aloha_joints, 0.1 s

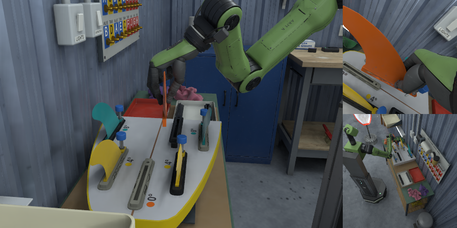R joints 27 32 110 -111 46, 523 -401 266, 2 -6 -100, 58 -81 6, 0, tips 15 39 124, 24 54 126, 6 53 125, -10 43 55. Torso joints 778. Base. Camera 1035 23 485, -73 -58 -36, -62 78 1
[0.464, 0.564, 1.924, -1.933, 0.804, 0.00, 0.015, 0.039, 0.124, 0.024, 0.054, 0.126, 0.006, 0.053, 0.125, -0.010, 0.043, 0.055, 0.778, 0.000, 0.000, 0.000]

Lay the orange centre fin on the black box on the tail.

[0.465, 0.563, 1.925, -1.935, 0.804, 0.00, 0.022, 0.086, 0.093, 0.016, 0.025, 0.108, 0.004, 0.030, 0.109, -0.010, 0.043, 0.056, 0.778, 0.000, 0.000, -0.013]
